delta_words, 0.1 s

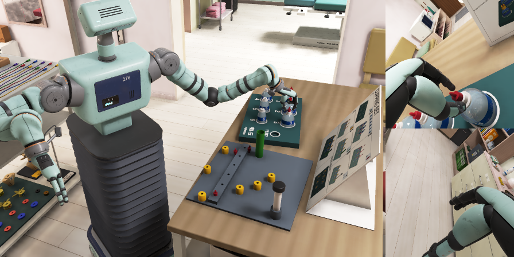R -404 693 792, 0 100 0, 59 0 -81, 81, tips 13 -10 103, 18 89 104, 3 90 105. L 402 821 1446, 8 100 0, -99 8 -7, 13, tips 13 -21 104, 13 -57 106, 5 -37 58. Base. Camera 925, -2 53 85, 100 3 0

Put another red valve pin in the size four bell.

R right 0 L up 8 tipaway 0 open 1t500501500i500500500m500500503 B500500500
